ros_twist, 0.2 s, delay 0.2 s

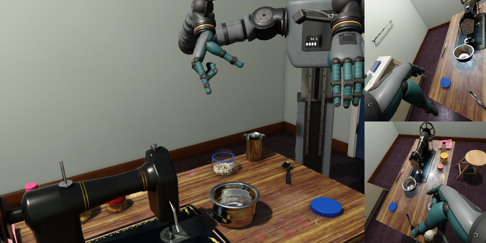R 433 -260 282, 12 68 -72, 65 -60 -46, 72, tips 15 -12 123, 15 106 124, 6 44 75, -10 40 66, -21 39 60. L 496 11 253, 0 0 -100, -100 0 0, 96, tips 15 12 123, 21 -106 124, 4 -106 125, -13 -107 122, -28 -104 102. Camera 1282 -79 450, -89 -32 -31, -32 95 -7

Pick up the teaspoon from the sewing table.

right_twist: {linear: {x: 0.072, y: 0.031, z: -0.052}, angular: {x: 0.78, y: 0.55, z: -1.07}}
right_gripper: {position: 0.072}
right_thumb: {thumb_x: 0.000, thumb_y: 0.000, thumb_z: 0.000}
right_index: {index_x: 0.000, index_y: 0.000, index_z: 0.000}
right_middle: {middle_x: 0.000, middle_y: 0.000, middle_z: 0.000}
right_ring: {ring_x: 0.000, ring_y: 0.000, ring_z: 0.000}
right_little: {little_x: 0.000, little_y: 0.000, little_z: 0.000}
left_twist: {linear: {x: 0.000, y: 0.000, z: 0.000}, angular: {x: 0.00, y: 0.00, z: 0.00}}
left_gripper: {position: 0.096}
left_thumb: {thumb_x: 0.000, thumb_y: 0.000, thumb_z: 0.000}
left_index: {index_x: 0.000, index_y: 0.000, index_z: 0.000}
left_middle: {middle_x: 0.000, middle_y: 0.000, middle_z: 0.000}
left_ring: {ring_x: 0.000, ring_y: 0.000, ring_z: 0.000}
left_little: {little_x: 0.000, little_y: 0.000, little_z: 0.000}
